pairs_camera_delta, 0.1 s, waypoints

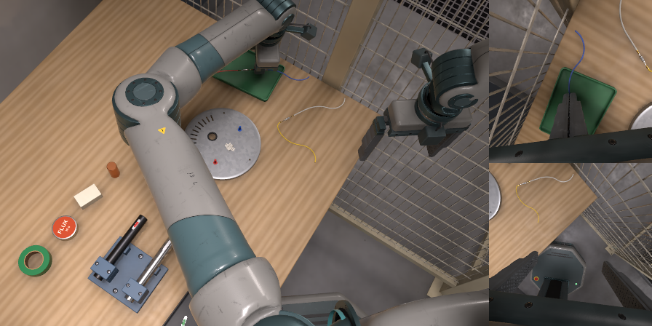R 298 -23 966, -6 38 92, 99 -6 9, 128. L 37 -230 1207, -7 25 97, 5 97 -25, 0. Camera 1041, 6 -38 -92

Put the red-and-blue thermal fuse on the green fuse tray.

R: position x=+0 y=+0 z=+0 | L: position x=+0 y=+0 z=-1 grip=-1
